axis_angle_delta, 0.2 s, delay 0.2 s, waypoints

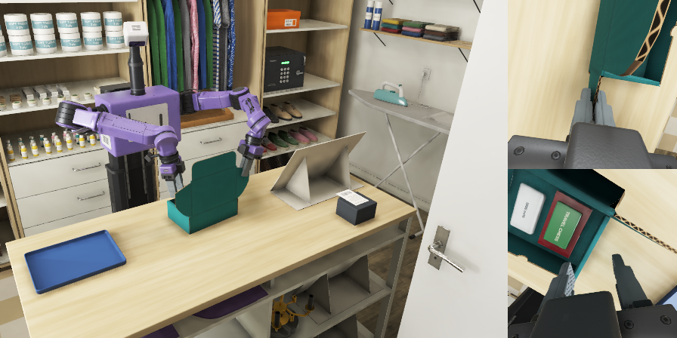R 560 -116 165, 7 13 -99, 63 -77 -5, 51. L 622 151 186, -3 -30 -95, -100 -2 4, 7. Base. Camera 1767 -796 923, -68 59 -44, 64 77 4

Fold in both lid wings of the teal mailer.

right position: 0.3 -4.9 2.4; rotation: 0.13 -0.07 0.99 22.5; gripper: 4.9
left position: 0.0 0.0 -0.1; rotation: -0.32 0.30 0.90 0.3; gripper: 0.5
base: 0.0 0.0 0.0
